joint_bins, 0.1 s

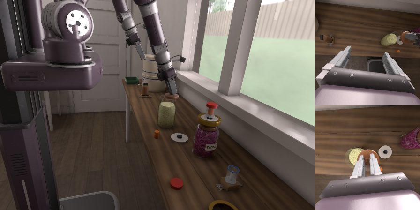R joints -31 23 50 77 -51 12 -108, 483 21 966, 40 5 -92, 11 -99 -1, 19. L joints 25 5 14 136 82 16 66, 386 274 1101, 46 -8 -89, -17 -98 0, 94. Torso joints 809. Base. Camera 123 -784 1219, 31 88 -35, 95 -31 7

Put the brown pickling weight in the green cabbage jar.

125 131 125 127 130 130 128 0 128 128 128 128 128 128 128 255 128 128 128 128
